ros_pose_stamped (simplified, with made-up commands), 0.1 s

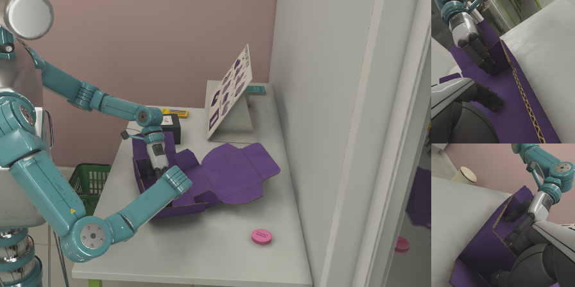R 458 -116 34, 11 17 -98, 3 98 17, 0, tips 14 42 123, 21 53 124, 8 54 125. L 461 36 16, -3 -3 -100, -19 98 -3, 96, tips 16 8 123, 21 -103 125, 4 -104 125. Base. Camera 171 -1347 933, 29 83 -47, 95 -30 5
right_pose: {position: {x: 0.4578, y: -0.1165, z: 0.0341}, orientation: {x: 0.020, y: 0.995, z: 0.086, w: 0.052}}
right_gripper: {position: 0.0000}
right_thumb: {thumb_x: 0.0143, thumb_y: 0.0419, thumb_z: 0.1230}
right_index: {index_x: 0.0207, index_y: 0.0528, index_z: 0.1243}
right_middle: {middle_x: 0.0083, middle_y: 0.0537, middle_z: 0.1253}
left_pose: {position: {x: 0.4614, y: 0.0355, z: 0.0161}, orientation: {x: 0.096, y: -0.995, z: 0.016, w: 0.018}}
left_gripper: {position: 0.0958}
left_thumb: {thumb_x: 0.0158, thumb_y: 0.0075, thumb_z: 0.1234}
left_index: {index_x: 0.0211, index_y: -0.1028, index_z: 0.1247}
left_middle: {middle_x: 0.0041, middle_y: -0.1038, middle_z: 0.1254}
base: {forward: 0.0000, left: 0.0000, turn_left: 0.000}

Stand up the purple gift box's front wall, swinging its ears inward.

right_pose: {position: {x: 0.4566, y: -0.1173, z: 0.0273}, orientation: {x: 0.018, y: 0.995, z: 0.084, w: 0.051}}
right_thumb: {thumb_x: 0.0198, thumb_y: 0.0740, thumb_z: 0.1059}
right_index: {index_x: 0.0191, index_y: 0.0302, index_z: 0.1121}
right_middle: {middle_x: 0.0047, middle_y: 0.0389, middle_z: 0.1164}
left_pose: {position: {x: 0.4625, y: 0.0358, z: 0.0111}, orientation: {x: 0.087, y: -0.996, z: 0.000, w: 0.027}}
left_gripper: {position: 0.0895}
left_thumb: {thumb_x: 0.0138, thumb_y: 0.0035, thumb_z: 0.1244}
left_index: {index_x: 0.0211, index_y: -0.1026, index_z: 0.1250}
left_middle: {middle_x: 0.0051, middle_y: -0.0993, middle_z: 0.1271}
